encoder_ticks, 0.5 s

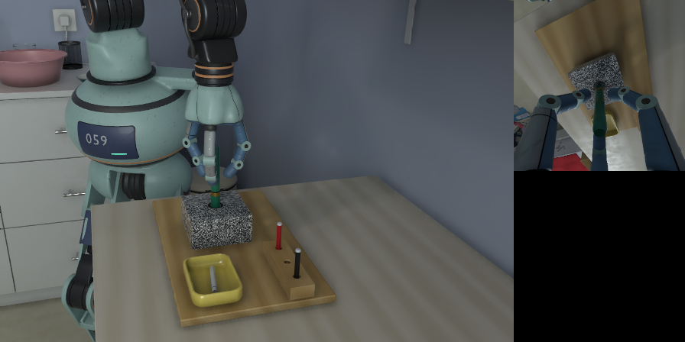R joints -42 35 98 -7 42 -19, 372 352 122, 0 0 -100, 40 92 0, 29, tips 0 -23 146, 20 11 147, -19 11 146. Torso joints 280. Base. Camera 1126 563 446, -91 -17 -38, -19 98 2
1569,2444,3161,1963,2526,1829,29,0,-23,146,20,11,147,-19,11,146,280,0,0,2048

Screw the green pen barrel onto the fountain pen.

1568,2443,3161,1962,2528,1094,30,0,-23,146,20,11,147,-19,11,146,280,0,0,2048
